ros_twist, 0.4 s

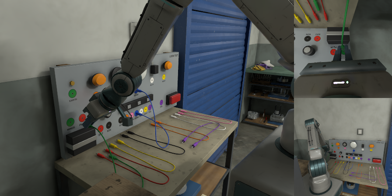R 614 305 171, 68 21 -71, -29 96 0, 11. Base. Camera 8 620 453, 69 -67 -29, -69 -72 0

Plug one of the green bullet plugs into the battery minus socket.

twist: {linear: {x: 0.033, y: 0.033, z: 0.079}, angular: {x: -0.02, y: -0.01, z: -0.34}}
gripper: {position: 0.000}
cmd_vel: {linear: {x: 0.000, y: 0.000}, angular: {z: 0.000}}
